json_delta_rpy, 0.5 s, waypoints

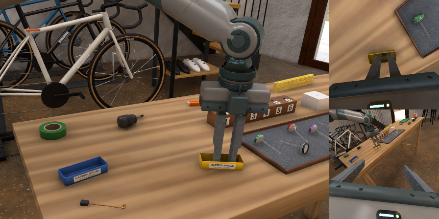R 685 -13 193, 4 92 -40, 90 -20 -38, 128. L 641 515 19, 0 0 -100, 98 19 0, 22. Camera 594 -106 388, -13 91 -40, 98 17 6

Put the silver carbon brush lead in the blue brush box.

{"right": {"rotation": {"roll": 0.1, "pitch": -0.1, "yaw": 0.0}}, "left": {"position": {"x": -0.1, "y": 0.3, "z": -0.4}, "rotation": {"roll": -0.1, "pitch": 0.1, "yaw": 0.0}, "grip": 0.09}}
